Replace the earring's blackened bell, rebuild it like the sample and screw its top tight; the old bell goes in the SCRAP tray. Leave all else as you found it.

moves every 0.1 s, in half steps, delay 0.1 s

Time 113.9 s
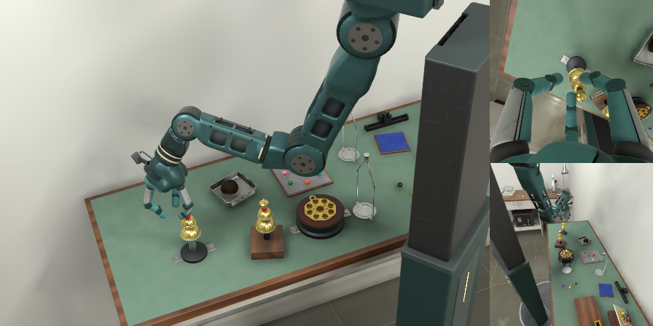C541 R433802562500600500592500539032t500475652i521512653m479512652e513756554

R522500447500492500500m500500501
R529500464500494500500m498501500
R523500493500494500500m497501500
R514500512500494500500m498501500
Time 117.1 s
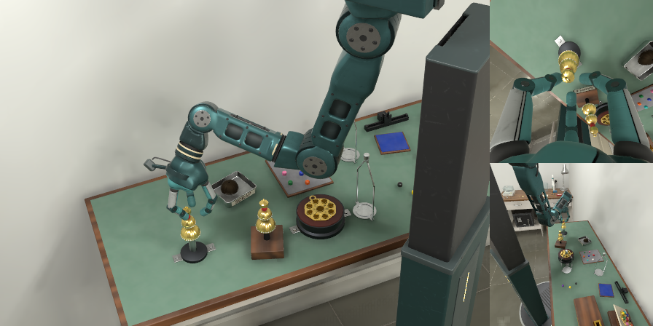C541 R445802562500600500574500567032t500475653i521512652m479512652e519758554

R486500517500494500500
R493500517501492502500
R497500518500492500500t500503499
R501500518500492500500
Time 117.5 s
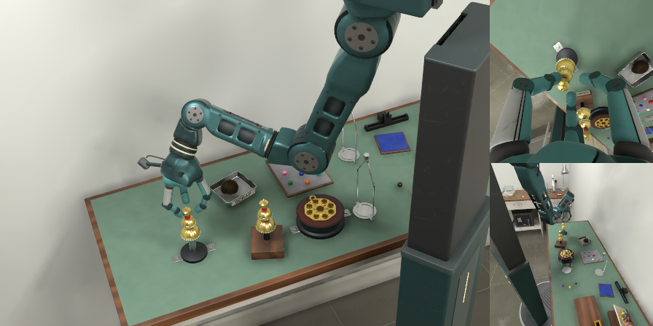C541 R442802565500600500570500572033t500473653i521512652m479512652e516757556

R504500520500492500500t500504499
R504502522500492500500t500505499
R498500520499492498500
R471500500500492500500t500503499
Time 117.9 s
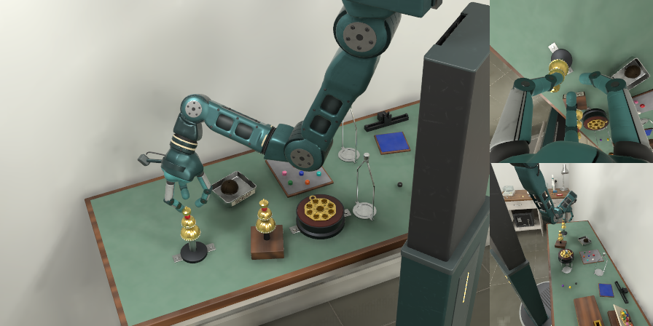C541 R442802570500600500565500576031t500476653i521512652m479512652e514756558

R446498481500492500500t500499500
R461500474500492500500
R492500480500492500500
R514502485500492500500
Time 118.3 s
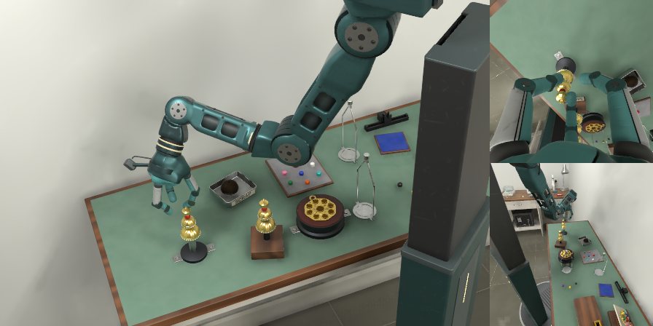C541 R434802567500600500561500579031t500476652i521512652m479512652e507753559

R521500485500492500500
R519500480498492501500
R511498476498492501500
R503500474500492500500
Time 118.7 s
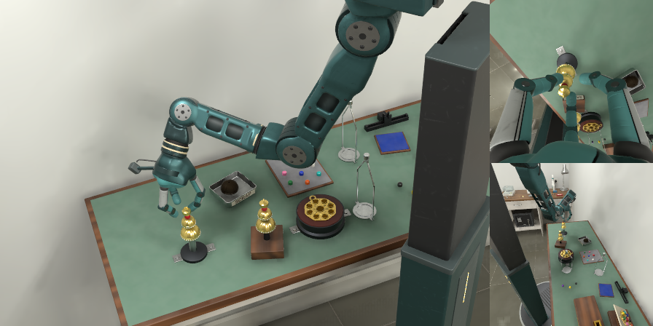C541 R438802564500600500556500583032t500476652i521512652m478513653e509754558

R497502476500492500500
R492502481500492500500
R490500486500492500500m504498499
R486498489500492500500
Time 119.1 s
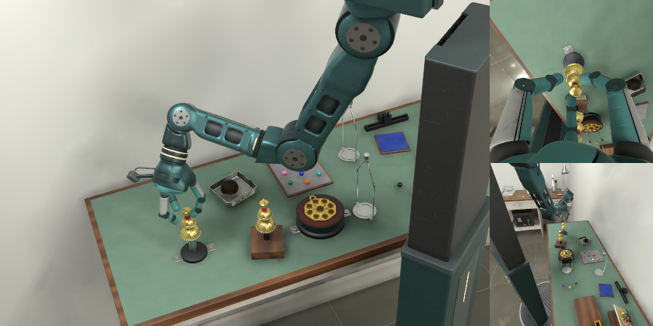C541 R438802560500600500551500586034t500476652i521512652m476514653e509754557

R483500491500492500500m505497499
R480500489501492502500m506496498
R487500485501492502500m507496498
R520500477500492500500
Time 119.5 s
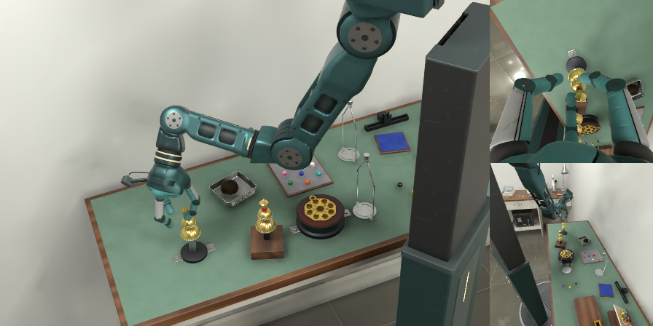C541 R434802557500600501545500589032t500476652i521512652m478512653e506753556

R551500474500492500500m501500500
R545500491500492500500m498501500
R522498510498492501500
R504500520498492501500
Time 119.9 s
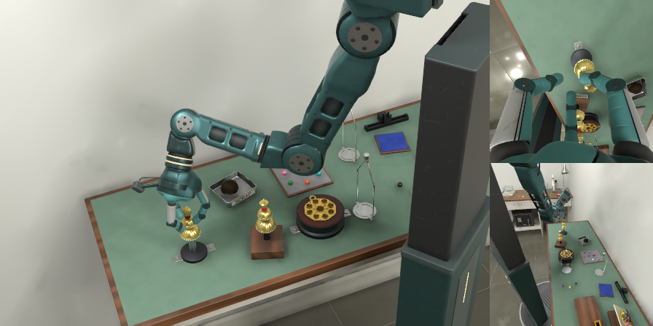C541 R442802554500600501540500592030t500476652i521512652m480511652e512756554

R496502522499492498500
R501502525501494498500m499500501
R509500524501494498500i502501501
R515500521500492500500
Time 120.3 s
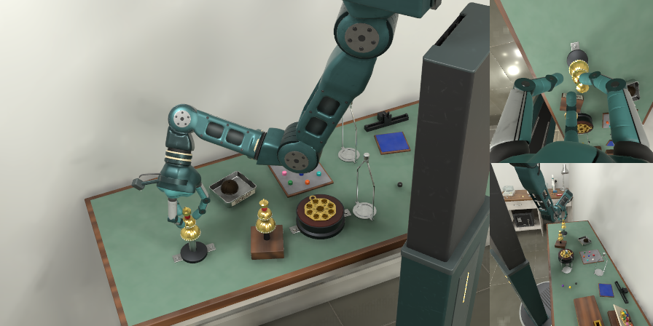C541 R441802557500600500534500594032t500476652i521512652m479512652e510755556

R517500516500492500500
R519502509500494500500
R518502503499494498500
R518500497499492498500i497498499
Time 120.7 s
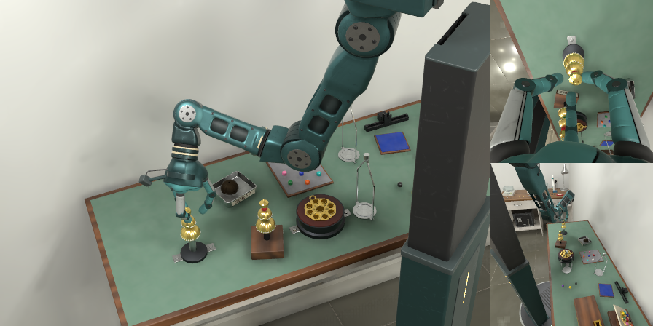C541 R444802561499600500529500596034t500476652i524514654m479512653e512755557

R519500494500490500500i496497498
R522500496500492500500i494497498
R521500500499492498500i492496497
R501500510500492500500i492495497
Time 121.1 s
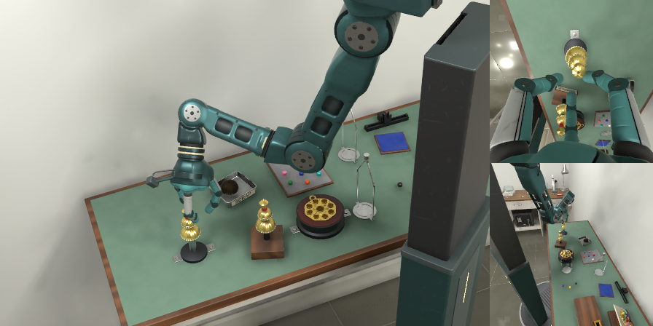C541 R449802560500600500523500597034t500476652i524514653m479512653e514756557

R477500522500492500500i497498499
R465500515500492500500i501500501
R465500500500490500500i502501501
R472500492502484499500i502501501
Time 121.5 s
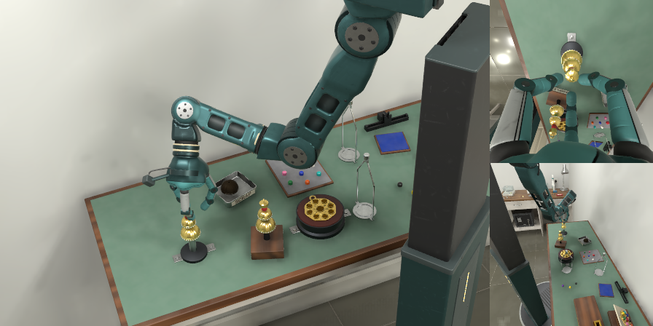C541 R444802563500600500516500599031t500476652i519511652m479512653e510755559

R483500491500480500500
R492500494500482500500
R498498499500486500500
hold
